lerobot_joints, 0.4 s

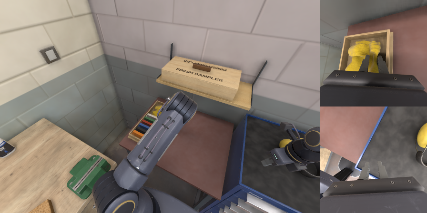R joints 14 13 17 107 -23 54 -21, 439 -234 252, 14 10 -99, 57 -82 0, 24. L joints -20 72 -48 83 20 1 -19, 658 321 38, 54 35 -76, 0 -91 -42, 24. Torso joints 579. Base. Camera 45 39 775, 62 34 -70, 48 -88 0
{"right_j1.pos": 14.1, "right_j2.pos": 13.4, "right_j3.pos": 17.2, "right_j4.pos": 107.5, "right_j5.pos": -23.0, "right_j6.pos": 54.1, "right_j7.pos": -20.9, "right_grip.pos": 21, "left_j1.pos": -20.1, "left_j2.pos": 72.1, "left_j3.pos": -48.4, "left_j4.pos": 83.1, "left_j5.pos": 19.7, "left_j6.pos": 0.6, "left_j7.pos": -19.0, "left_grip.pos": 22, "t1.pos": 578.7, "forward.pos": 0.0, "left.pos": 0.0, "turn_left.pos": 0.0}

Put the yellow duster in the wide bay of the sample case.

{"right_j1.pos": 14.1, "right_j2.pos": 13.4, "right_j3.pos": 17.2, "right_j4.pos": 107.5, "right_j5.pos": -23.0, "right_j6.pos": 54.1, "right_j7.pos": -20.9, "right_grip.pos": 21, "left_j1.pos": -24.5, "left_j2.pos": 68.1, "left_j3.pos": -51.2, "left_j4.pos": 85.2, "left_j5.pos": 19.3, "left_j6.pos": 4.4, "left_j7.pos": -18.8, "left_grip.pos": 22, "t1.pos": 578.7, "forward.pos": 0.0, "left.pos": 0.1, "turn_left.pos": 0.0}
